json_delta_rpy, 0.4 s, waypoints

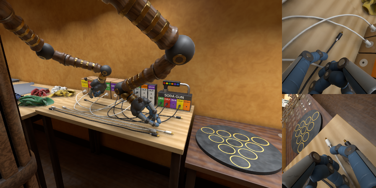R 459 -402 54, -1 -81 -59, 0 59 -81, 0, tips 0 21 148, 17 0 178, 0 -24 105, -17 0 179. L 658 224 66, 9 58 -81, 12 80 59, 0, tips 0 -21 147, 17 0 179, 0 25 105, -18 0 179. Base. Camera -224 -607 429, 87 39 -29, 41 -91 1

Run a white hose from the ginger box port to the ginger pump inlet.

{"right": {"position": {"x": 0.0, "y": -0.2, "z": -0.1}, "thumb": {"thumb_x": 0.0, "thumb_y": 6.9, "thumb_z": -10.0}, "index": {"index_x": -0.1, "index_y": 0.0, "index_z": 0.0}, "middle": {"middle_x": 0.0, "middle_y": -0.8, "middle_z": 7.0}, "ring": {"ring_x": -0.8, "ring_y": 0.0, "ring_z": 0.0}}, "left": {"position": {"x": 0.9, "y": 4.1, "z": -3.0}, "rotation": {"roll": -0.5, "pitch": 0.1, "yaw": 0.0}, "thumb": {"thumb_x": 0.0, "thumb_y": -6.0, "thumb_z": -6.0}, "index": {"index_x": -0.1, "index_y": 0.0, "index_z": 0.0}, "middle": {"middle_x": -0.1, "middle_y": 1.0, "middle_z": 7.2}, "ring": {"ring_x": 0.1, "ring_y": 0.0, "ring_z": 0.0}}, "base": {"forward": -0.1, "left": 0.0, "turn_left": 0.0}}
